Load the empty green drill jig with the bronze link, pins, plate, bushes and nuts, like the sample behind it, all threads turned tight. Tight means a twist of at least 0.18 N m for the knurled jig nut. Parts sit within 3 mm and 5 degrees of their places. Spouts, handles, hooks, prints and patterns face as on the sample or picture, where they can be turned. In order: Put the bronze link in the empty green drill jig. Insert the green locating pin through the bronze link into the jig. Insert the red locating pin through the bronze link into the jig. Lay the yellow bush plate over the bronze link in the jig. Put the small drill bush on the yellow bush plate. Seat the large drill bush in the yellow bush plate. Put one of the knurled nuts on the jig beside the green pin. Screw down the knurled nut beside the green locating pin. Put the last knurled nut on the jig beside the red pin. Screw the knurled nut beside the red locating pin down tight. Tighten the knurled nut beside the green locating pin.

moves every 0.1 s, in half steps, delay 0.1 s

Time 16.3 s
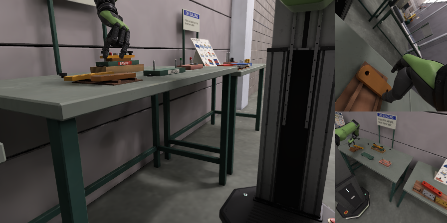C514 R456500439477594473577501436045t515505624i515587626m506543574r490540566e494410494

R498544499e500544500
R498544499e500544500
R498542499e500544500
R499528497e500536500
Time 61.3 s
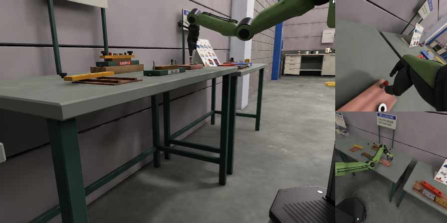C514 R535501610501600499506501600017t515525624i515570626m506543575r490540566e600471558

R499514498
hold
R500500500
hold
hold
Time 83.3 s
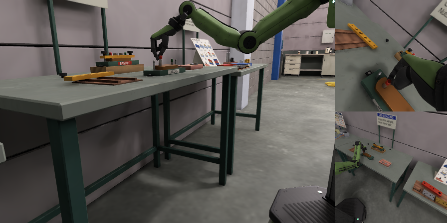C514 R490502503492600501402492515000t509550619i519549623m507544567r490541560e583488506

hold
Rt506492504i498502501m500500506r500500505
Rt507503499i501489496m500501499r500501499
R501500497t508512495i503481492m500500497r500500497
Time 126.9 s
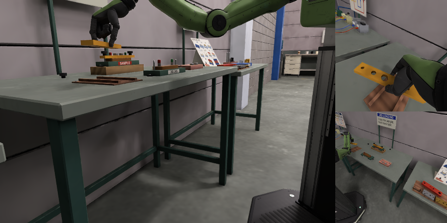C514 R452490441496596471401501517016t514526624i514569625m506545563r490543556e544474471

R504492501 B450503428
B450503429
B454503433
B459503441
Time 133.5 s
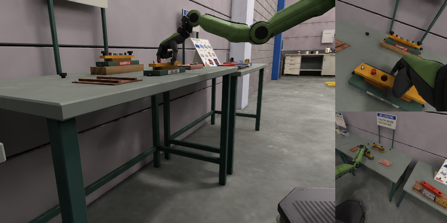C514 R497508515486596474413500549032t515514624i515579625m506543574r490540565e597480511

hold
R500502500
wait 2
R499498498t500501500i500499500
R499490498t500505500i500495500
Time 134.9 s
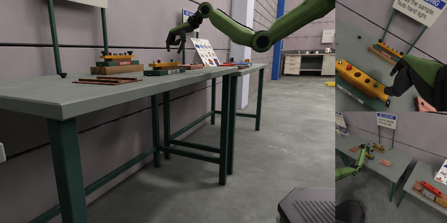C514 R509494537476597498412479542023t515521624i515573625m506543575r490540566e604488520

R560494608515518498500
R557496610506526490500
R553498608496534481500
R547498602488538479500
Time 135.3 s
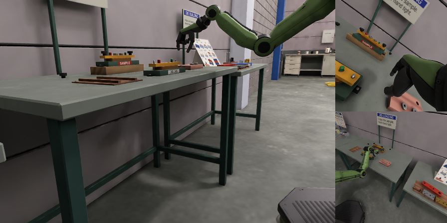C514 R521493561480597511418477552023t515520624i515573625m506543575r490540566e613492534

R542500589485538478500
R539500575485534481500
R533500564488528484500
R524500546492518491500
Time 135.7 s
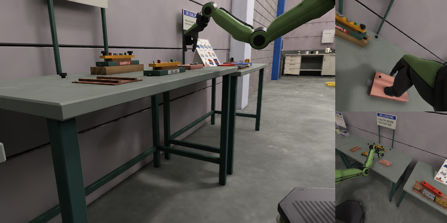C514 R530493579496600503433495574023t515520624i515573625m506543575r490540566e612483543

R515500526495512496500
R507500512498506497500
hold
hold
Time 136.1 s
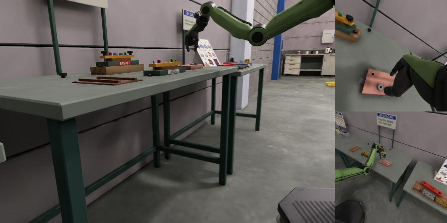C514 R533493584501600500438501579023t515520624i515573625m506543575r490540566e612479546

R502500499
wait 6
R499498498
hold
hold
R500500500500500500500
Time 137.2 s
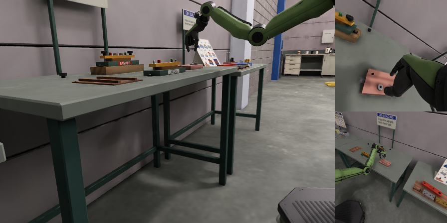C514 R533493584501600500438501579023t515520624i515573625m506543575r490540566e612479547

R500502500
R498510501
R500520500
R500538500
R498554501500502500500
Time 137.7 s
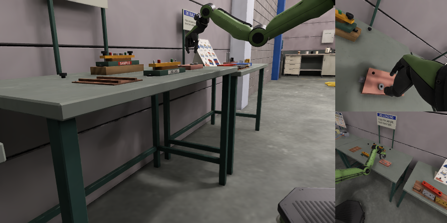C514 R533496584501600500438501579023t515520624i515573625m506543575r490540566e612480546

R500564500
R500562500
R500546500
R500528500
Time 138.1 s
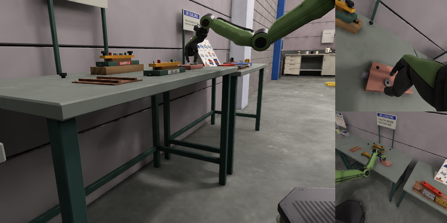C514 R533509584501600500439501579023t515520624i515573625m506543575r490540566e615485545

R500512500
hold
hold
R500502500500500500500
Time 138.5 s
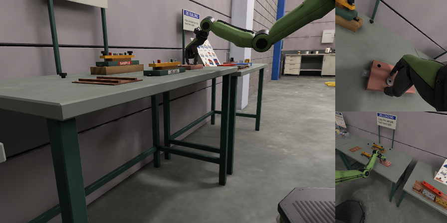C514 R533511584500600500439500579023t515520624i515573625m506543575r490540566e616486545

hold
hold
R500504500
R501506502i499500500
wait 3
Ri500501500
hold
hold
Rt500505500i500496500
hold
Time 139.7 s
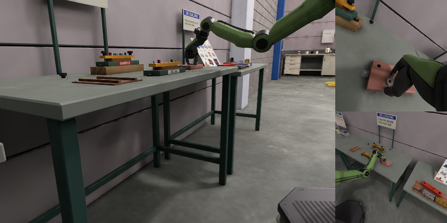C514 R533512584500600500439500579023t515520624i515573625m506543575r490540566e616487545

Rt500505500
Rt500499500i500495500
hold
Ri500495500
Rt500501500i500494500
Rt500501500i500494500
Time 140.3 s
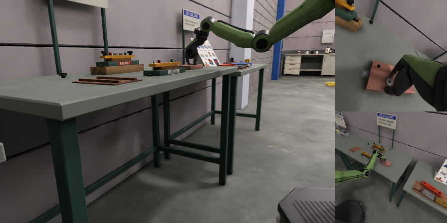C514 R533511584500600500439499579019t515523625i515569626m506543575r490540566e616486545

Ri501493500
Ri501492499
Ri501491499
Ri501491499
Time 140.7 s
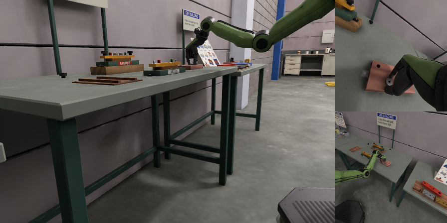C514 R533511584500600500439499579015t515523625i515563626m506543575r490540566e616486545

R501506497
Ri501493500
Rt501509498i502490497m500500499r500500499
Rt501518495i503482492m500500497r500500497
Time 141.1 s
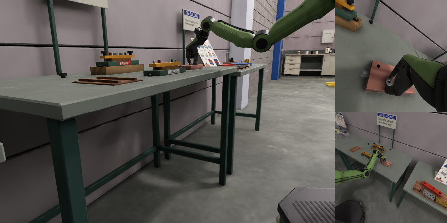C514 R533511585500600500439499579011t515525624i516560627m506543574r490540566e616486545

Rt502524492i505475488
Rm500500497r500500497
R501498497t502522493m500500497r500500497
R501486497m500500497r500500497
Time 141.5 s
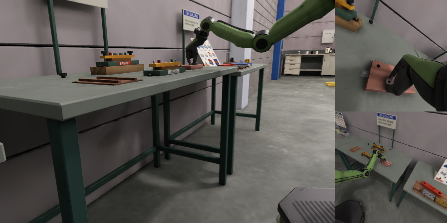C514 R533512585500600500439500579008t515528623i516559625m507543571r490540563e616486545

R500462496m500500497r500500497
R498434492500498500500i504478490m500500497r500500497
R490422478500492500500t503522493i504483493m500500497
R478424457500484500500t503522493m500500497r500501497
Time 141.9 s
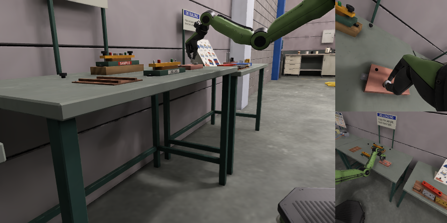C514 R533502583500600500438500579002t514530623i517551623m507544567r490540559e614484546

R467444436500476500500t504522492i503485493m500500497
R457472418500470500500
R452492410499468498500m500501498r500501499
R450498406499466498500
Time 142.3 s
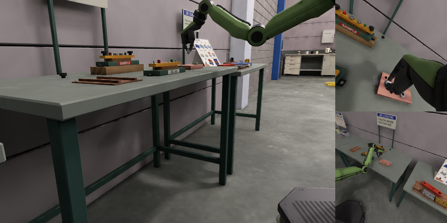C514 R525492569500600500424500565002t514530624i517551623m507544564r490541557e608480540

R450498406500466500500
R450498406501468502500
R452496405498468501500
R451498404498470501500t506522492i503485493r500501500
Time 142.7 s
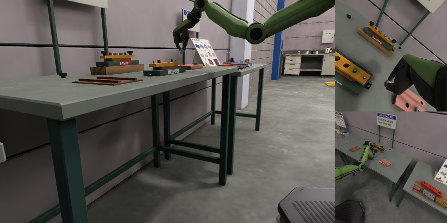C514 R514492546501600500409501542003t514531624i517551623m507545563r490542556e600477526

R449498405498470501500
R450500406500472500500
R457510414500474500500
R465532428500480500500
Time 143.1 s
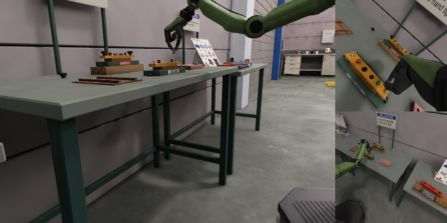C514 R504492529501600500403501524003t516530624i517551623m507545563r490543556e595473518

R475544450498486501500
R487540473
R494524490
R498510497t502523492i502486494
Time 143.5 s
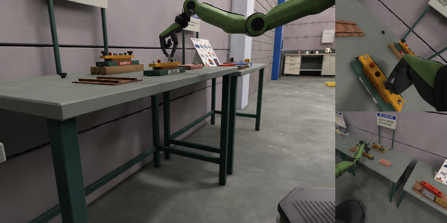C514 R500500520501600500401501516003t517530624i517551623m507545563r490543556e594471512

hold
hold
hold
R500500500500498500500t503523491i503484493
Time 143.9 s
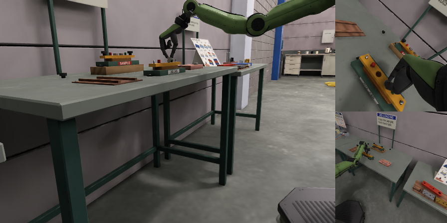C514 R500501519501600500401501516002t516531624i517553624m507545563r490543556e594472511

hold
hold
R504490502500500500500
R509476508500502500500
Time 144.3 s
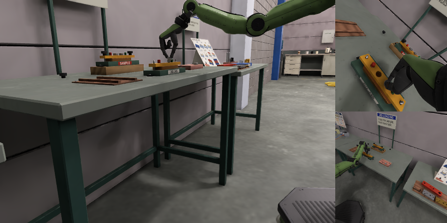C514 R500501519501600500401501515002t516531624i517553624m507545563r490543556e594472511

R524460521498508501500
R539454531498512501500
R552464542498516501500
R557480546497520499500
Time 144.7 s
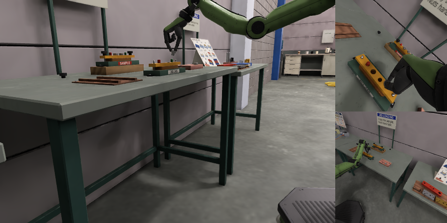C514 R506492524500600500402500522002t516532624i517553624m507545563r490543556e595474514

R544492537499516498500
R527498523499510498500
R513500511
hold
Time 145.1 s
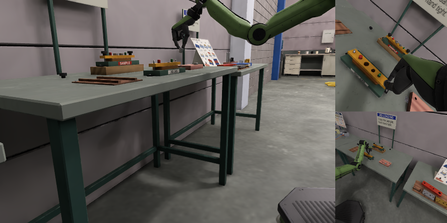C514 R514491531500600498405501532002t516532624i517553624m507545563r490543556e599481519

R501498502500500500500
hold
R500500500 B501500501
B509500509
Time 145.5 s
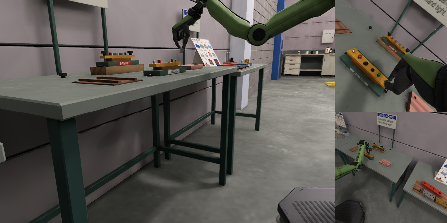C514 R514491531500600499405501532002t516532624i517553624m507545563r490543556e599481519

B521500520
B529500523
B524500514
B512500503
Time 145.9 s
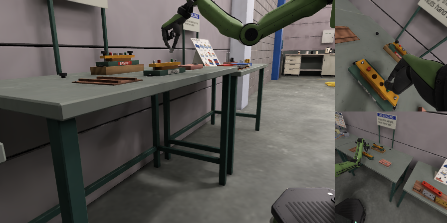C514 R500491518501600499403501525002t516532624i517553624m507545563r490543556e588481513

hold
hold
hold
hold
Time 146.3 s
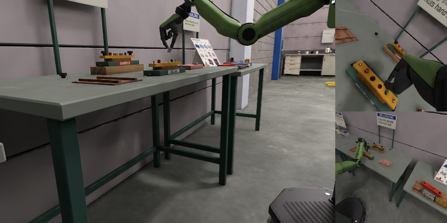C514 R500490520500600499403500526002t516532624i517553624m507545563r490543556e585481514

hold
hold
hold
hold
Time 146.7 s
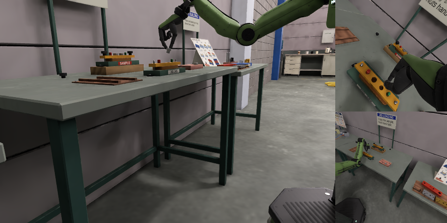C514 R499491519500600499403501525002t516532624i517553624m507545563r490543556e585481513

hold
hold
hold
hold
hold
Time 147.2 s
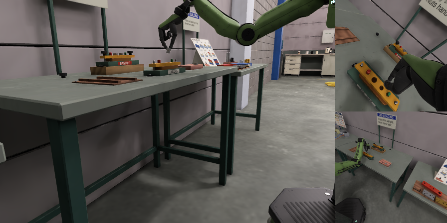C514 R499491519500600499403501525002t516532624i517553624m507545563r490543556e585481513

hold
hold
R503500501
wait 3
R498500501499502494500
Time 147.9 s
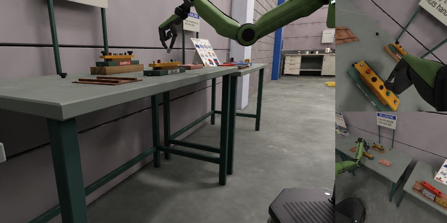C514 R499491519500600499403501525002t516532624i517553624m507545563r490543556e585481513

R495502503496502487500
R491506504493504477500
R489510505492506470500
R490512507491506469500
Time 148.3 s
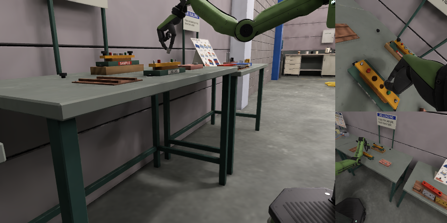C514 R499492520510599496404511527002t516532624i517553624m507545563r490543556e582475513

R494516505491506473500
R497522504494504483500
R501526502t504523490i503485493
R501516502499500498500
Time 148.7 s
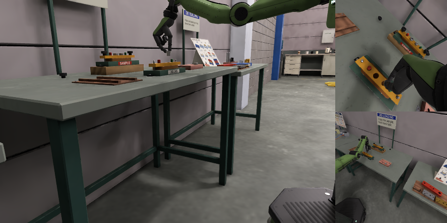C514 R498496520530595489410531529002t516532624i517553624m507545563r490543556e577460513

R500506500500500500500
Rt504522491i501483492
hold
Ri497481491
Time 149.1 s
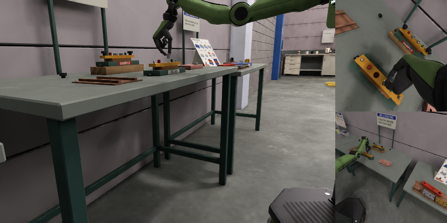C514 R498497521530595489410532529001t515533623i523554625m507545563r490543556e577461513

Rt508522491i492482491
hold
Rt510522491i499482492
R500500500t501518493i503480491
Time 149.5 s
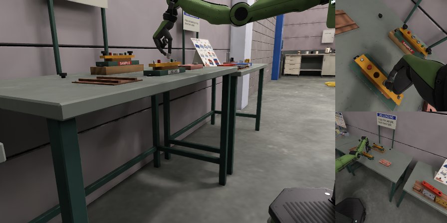C514 R498497521530595489410532529000t516536622i518550623m507545563r490543556e577461513

R501508502502498504500t499515495i503483492
R501514502503496505500t497497503i499505503m499499511r500497510
R502512499502498504500t498500502i499503502
Rt499502502
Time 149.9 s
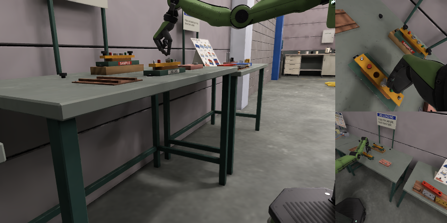C514 R498499521528596491409529528000t516537623i517550625m506543569r490541561e578464513

R500498500t500504501
Rt500505500
R500500500
R500490500t500501499i500501500
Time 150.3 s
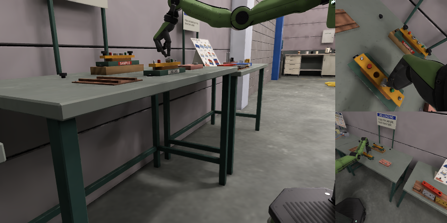C514 R498499521527596491409529529000t515539625i517552626m506544574r490540566e578464513

R500474500t500493500i499508501
R503458510499504503500t500487500i499515500
R505454524500512504500t500486500i499515500
R511462546499524507500i499510499
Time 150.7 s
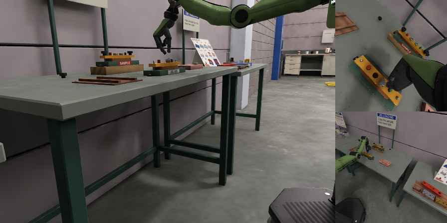C514 R498494522527596491409528530002t515534625i516559626m506544574r490540566e577463513

R516476565498534510500
R524490582498546514500
R530498594498554519500
R539504599499558521500
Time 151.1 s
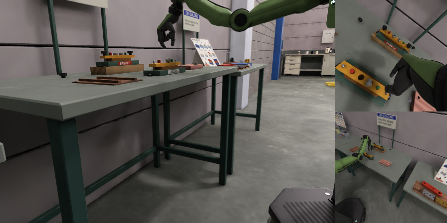C514 R502488537513598483419520555016t515525624i515568625m506544574r490540566e582470524

R545504601499560521500
R551504600499558521500
R555504600502558521500
R560504595502558523500
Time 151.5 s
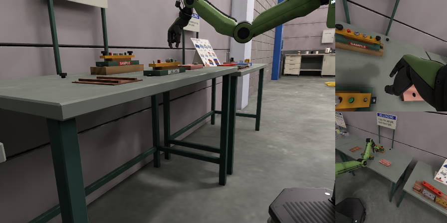C514 R509489556492598482444511582016t515525624i515568625m506544574r490540566e590477534

R564504596502558523500
R569506596502558523500
R572506594504558522500
R577506594507558523500
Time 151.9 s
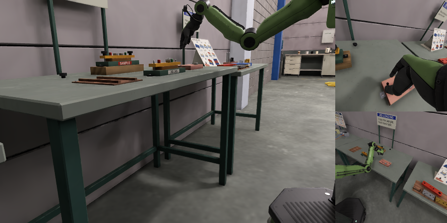C514 R523490580466594494489502599016t515525624i515568625m506544574r490540566e607485551

R580504592508558525500
R583504589510558524500
R585504588509558522500
R587506587510558522500
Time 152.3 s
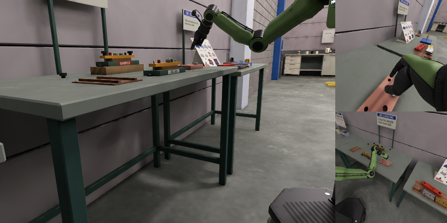C514 R538491598453587514526498597016t515525624i515568625m506544574r490540566e619486560

R589506583513556523500
R585504574513552523500
R575504563511546519500
R556504546509536514500
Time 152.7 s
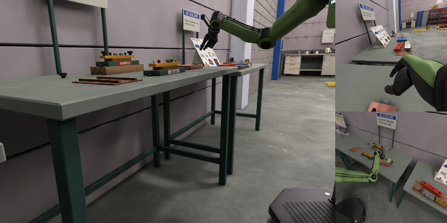C514 R558492618451575545566499575016t515525624i515568625m506544574r490540566e635480571

R536502529506524508500
R520500513504512505500
hold
R502500499
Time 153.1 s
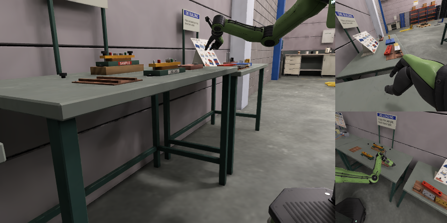C514 R565492624454570555576500564016t515525624i515568625m506544574r490540566e638479573

hold
R500500500
hold
B500500501
B499500508
B496500520
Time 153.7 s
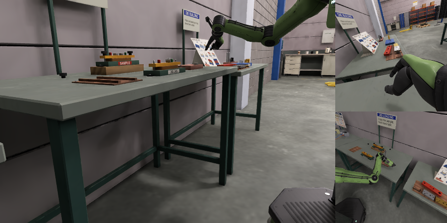C514 R565492624454570555577500564016t515525624i515568625m506544574r490540566e638479573

B494500533
R498498496 B492500544
B490500554
B488499562
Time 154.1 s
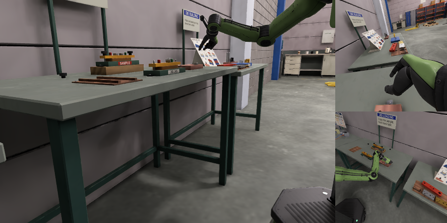C514 R547492608447570548567500574016t515525624i515568625m506544574r490540566e626479567

R499500498500500500500 B487499569
B486499573
B486499576
B486499577
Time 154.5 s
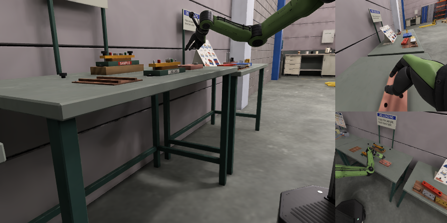C514 R527492582439570537552500585016t515525624i515568625m506544574r490540566e614479558

B486499577
B486499574
B487499569
B488499561
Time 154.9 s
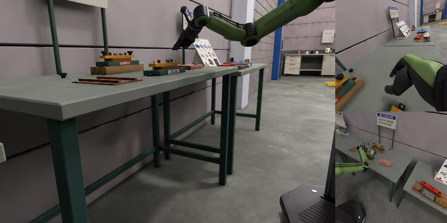C514 R507492541431570521529500596016t515525624i515568625m506544574r490540566e596479538

B490499552
R500500500 B492500543
B494500532
R500500500 B496500520
